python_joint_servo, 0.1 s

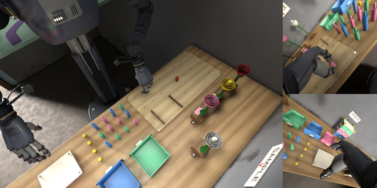R joints 43 82 -63 133 -141 59 -117, 430 -310 214, 0 0 -100, 100 0 0, 96, tips 15 -12 123, 21 106 124, 4 106 125, -13 107 122, -28 104 102. L joints -13 38 -34 124 -1 -60 40, 348 167 36, 0 0 -100, -98 20 0, 28, tips 15 -25 125, 24 -68 125, 7 -68 126, -10 -40 66, -22 -39 60. Torso joints 820. Base. Camera 772 -32 742, -48 21 -85, 54 84 -10
right.servo_j([0.751, 1.430, -1.107, 2.319, -2.468, 1.028, -2.036])
right.gripper.move(0.096)
right.move_thumb(0.015, -0.012, 0.123)
right.move_index(0.021, 0.106, 0.124)
right.move_middle(0.004, 0.106, 0.125)
right.move_ring(-0.013, 0.107, 0.122)
right.move_little(-0.028, 0.104, 0.102)
left.servo_j([-0.233, 0.655, -0.589, 2.172, -0.023, -1.048, 0.695])
left.gripper.move(0.028)
left.move_thumb(0.015, -0.025, 0.125)
left.move_index(0.024, -0.068, 0.125)
left.move_middle(0.007, -0.068, 0.126)
left.move_ring(-0.010, -0.040, 0.066)
left.move_little(-0.022, -0.039, 0.060)
torso.move(0.820)
base.move(0.000, 0.000, 0.000)

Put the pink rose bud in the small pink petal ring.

left.servo_j([-0.235, 0.653, -0.590, 2.167, -0.026, -1.042, 0.696])
left.move_middle(0.007, -0.068, 0.125)
left.move_ring(-0.010, -0.040, 0.065)
left.move_little(-0.021, -0.039, 0.060)
